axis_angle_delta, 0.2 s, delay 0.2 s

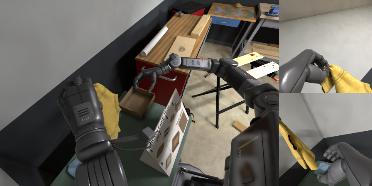R 508 -171 1198, -8 91 -42, 97 17 18, 51, tips 15 14 124, 21 80 125, 4 80 125, -13 80 121, -27 83 109. L 550 78 1418, 68 -54 -51, -40 31 -86, 0, tips 17 -47 121, 22 -61 125, 4 -59 125, -12 -55 122, -27 -56 109. Base. Camera 308 229 1689, 31 -57 -76, -89 -46 -2

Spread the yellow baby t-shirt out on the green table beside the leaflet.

right position: -0.7 1.4 1.7; rotation: -0.39 -0.83 0.40 14.9; gripper: 5.1; thumb: 0.0 0.0 0.0; index: 0.0 -0.1 0.0; middle: 0.0 -0.1 0.0; ring: 0.0 0.0 0.0; little: 0.0 -0.1 0.0
left position: -0.3 -0.8 0.1; rotation: -0.05 0.01 -1.00 7.1; thumb: 0.2 -1.8 -0.9; index: -0.2 1.5 -0.6; middle: 0.1 0.8 -0.3; ring: 0.0 0.0 0.0; little: 0.0 0.0 0.0
base: 0.0 0.0 0.0
